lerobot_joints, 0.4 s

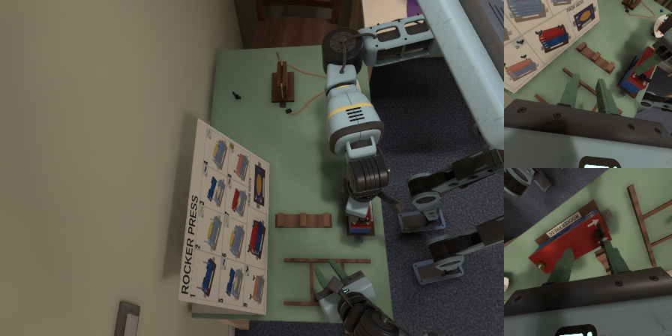R joints 117 8 -93 99 -95 87 -59, 425 43 96, 0 1 -100, 48 88 1, 52. L joints 102 63 -80 106 -65 43 -46, 539 192 142, 24 -75 -61, -95 -30 0, 29. Torso joints 358. Base. Camera 617 366 1093, 5 -44 -90, -98 14 -12
{"right_j1.pos": 116.6, "right_j2.pos": 7.5, "right_j3.pos": -93.0, "right_j4.pos": 99.4, "right_j5.pos": -94.6, "right_j6.pos": 86.9, "right_j7.pos": -59.5, "right_grip.pos": 47, "left_j1.pos": 102.4, "left_j2.pos": 62.8, "left_j3.pos": -80.4, "left_j4.pos": 106.1, "left_j5.pos": -64.9, "left_j6.pos": 43.1, "left_j7.pos": -45.8, "left_grip.pos": 27, "t1.pos": 358.2, "forward.pos": 0.0, "left.pos": 0.0, "turn_left.pos": 0.0}

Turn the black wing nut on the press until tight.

{"right_j1.pos": 116.6, "right_j2.pos": 9.4, "right_j3.pos": -93.5, "right_j4.pos": 107.1, "right_j5.pos": -95.3, "right_j6.pos": 86.7, "right_j7.pos": -65.8, "right_grip.pos": 47, "left_j1.pos": 102.5, "left_j2.pos": 62.9, "left_j3.pos": -80.4, "left_j4.pos": 106.1, "left_j5.pos": -64.9, "left_j6.pos": 43.1, "left_j7.pos": -45.8, "left_grip.pos": 27, "t1.pos": 358.2, "forward.pos": -0.1, "left.pos": 0.0, "turn_left.pos": 0.0}
